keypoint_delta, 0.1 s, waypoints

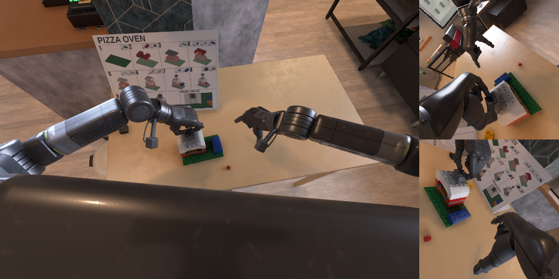R 136 599 289, -1 100 0, -65 -1 76, 72, tips 15 -12 123, 15 106 124, 6 44 74, -10 40 66, -21 39 60. L -72 584 281, 3 100 4, -98 3 -21, 8, tips 18 -30 106, 18 -62 108, 6 -44 68, -10 -41 60, -21 -40 55. Base. Head 5 66. Camera 693, 0 92 40, 100 0 0

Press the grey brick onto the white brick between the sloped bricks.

R500500501499501499501500500t500500500i500500500m500500500r500500500l501500500 L500502500504499500495500499t499499499i501505497m500500499r500501501l500500499 B500500500 E503498
